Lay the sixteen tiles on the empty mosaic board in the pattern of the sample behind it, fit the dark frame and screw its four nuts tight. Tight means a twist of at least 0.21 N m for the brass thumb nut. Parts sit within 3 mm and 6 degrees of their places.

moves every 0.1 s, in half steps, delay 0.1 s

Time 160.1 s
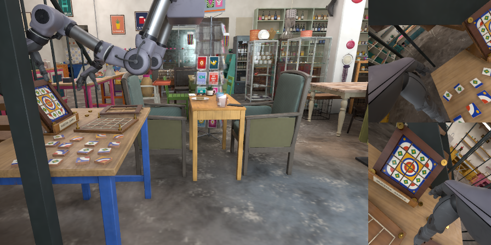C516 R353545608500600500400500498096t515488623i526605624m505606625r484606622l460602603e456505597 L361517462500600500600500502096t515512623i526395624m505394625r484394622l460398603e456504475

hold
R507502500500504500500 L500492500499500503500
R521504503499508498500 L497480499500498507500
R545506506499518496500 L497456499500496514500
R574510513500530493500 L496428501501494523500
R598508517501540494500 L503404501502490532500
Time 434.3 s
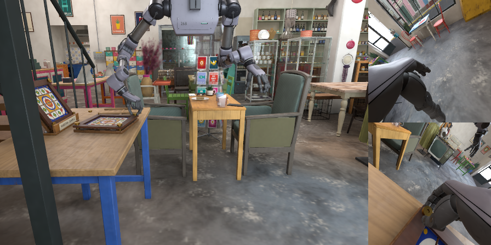C516 R423582601500600500600500508021t515527624i522563626m505563626r489540566l473537559e401488662 L596544577500600500448500585096t515512623i526395624m505394625r484394622l460398603e568506678

R499500498500510500500t501511498i499492498m500496498
R500500500500528500500m500495498r500500497l500500498
R502500499500554500500i499491497r500500497l500500498
R501500497500584500500i499492497l500500498
R501500497500604500500i499492498r500500497l500500498
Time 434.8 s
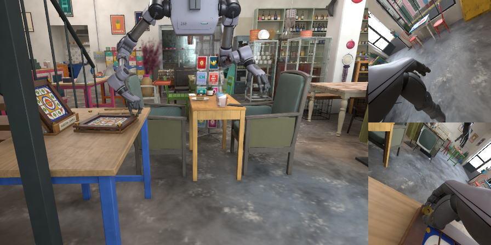C516 R423582601500600501596500471020t515528625i522563626m505563625r489540561l473537555e398482667 L596544577500600500448500585096t515512623i526395624m505394625r484394622l460398603e569506678

R499500498498604501500t501512497l500501498
R500500500498602501500t501514496i499491497m500494497r500501497l500501498
R500500500498594501500t501515496i499490497l500501498
R499500498498588501500r500501498
R499500498497582502500r500501499l500501499
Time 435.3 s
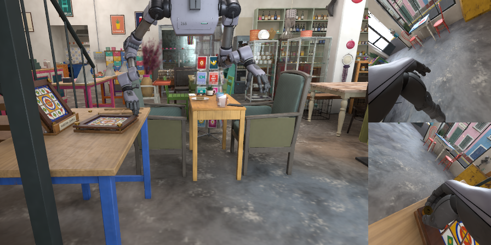C516 R423582601501600501540501408020t514528624i522563626m505563625r488541557l473539552e411482684 L596544577500600500448500585096t515512623i526395624m505394625r484394622l460398603e568506678

R500500500497580502500t502515496r500501499
R500500500499580503500
R499500498499580503500t502513496i499491497m500494498r500502499l500501499
R500502500499584503500t503515496i499490497
R500502500498588501500
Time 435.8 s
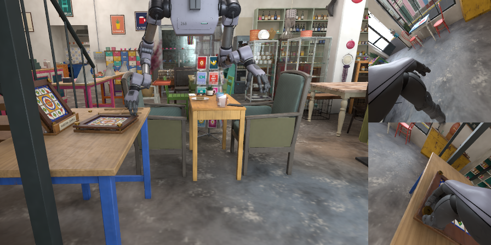C516 R422582601500600501471501404020t514528624i522563626m505563625r488543556l472540551e434490692 L596544577500600500448500585096t515512623i526395624m505394625r484394622l460398603e568506678

R497500499498598501500t503514496m500493497
R498500501501608502500
R500500500501614502500
R498500501501612502500
R500500500501614502500
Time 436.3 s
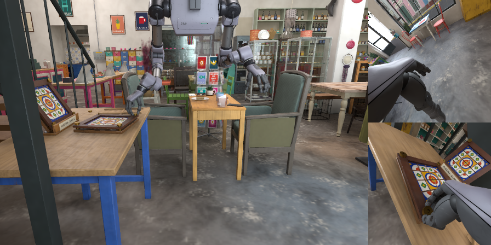C516 R422582601500600499406500466020t515528624i522563626m505563625r488543556l472540551e455501684 L596544577500600500448500585096t515512623i526395624m505394625r484394622l460398603e568506678

R500500500503616501500
R501500502502616499500
R501500502502614499500
R501500502504608499500
R502500499504598499500
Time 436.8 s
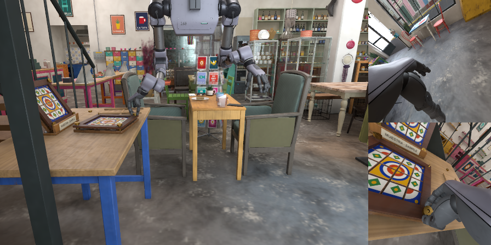C516 R422582601500600498421501561020t515528624i522563626m505563625r488543556l472540551e457511663 L596544577500600500448500585096t515512623i526395624m505394625r484394622l460398603e568506678

R502500499503568498500
R502500499503538498500
R502500499503516498500
Rt502510498i499492498m500496499
Rt502511498
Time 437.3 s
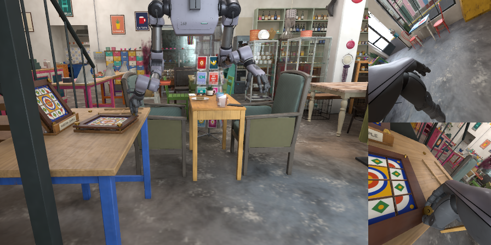C516 R422582601499600500445500584020t515528624i522563626m505563625r488543556l472540551e453513656 L595544577500600500448500585096t515512623i526395624m505394625r484394622l460398603e568506678

Rt502512497i499491497m500495498
Rt502510498i499493498
Rt501503499i500497499m500498499
Rt500499500i500501500m500501500
R502498499
R502498499500496500500t500499500i500501500m500501500
R500496500500478500500t500499500m500501500
R500494500500458500500t500497500i500502500m500503500
R501494502500430500500t500494500i501507499m500506500r500499503l500499502
